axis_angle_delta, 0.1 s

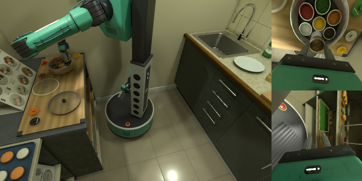R 52 96 519, 22 81 -55, 29 48 83, 34. L 475 220 937, 1 1 -100, 65 -76 0, 52. Base. Camera -506 918 1613, 30 -64 -71, -90 -44 2

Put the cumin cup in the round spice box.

right position: 0.0 0.0 0.0
left position: -0.1 0.1 -0.7; gripper: 3.8
base: 0.0 0.0 0.0
